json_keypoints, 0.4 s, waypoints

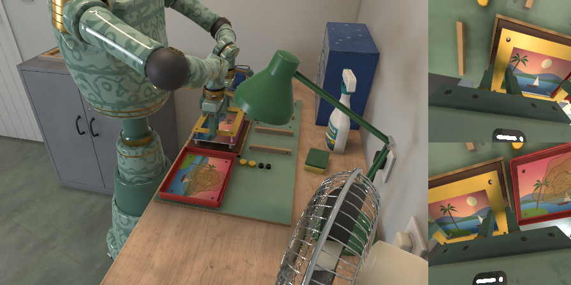R 340 -81 973, -2 -1 -100, 0 -100 1, 25. L 338 93 971, 0 0 -100, 1 -100 0, 25. Base. Camera 584 -968 1534, -22 80 -56, 97 26 -1
{"right": {"points": [341.6, -80.4, 1092.8, 339.6, -58.5, 972.7, 339.7, -103.6, 972.9]}, "left": {"points": [338.3, 92.3, 1091.3, 338.5, 70.3, 971.2, 338.0, 115.4, 971.4]}, "base": [0.0, 0.0, 0.000]}

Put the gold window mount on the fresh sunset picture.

{"right": {"points": [341.5, -79.4, 1090.5, 339.7, -59.4, 970.4, 339.8, -100.7, 970.6]}, "left": {"points": [338.5, 93.2, 1088.8, 338.5, 73.1, 968.7, 338.4, 114.6, 968.9]}, "base": [-0.1, 0.0, 0.000]}
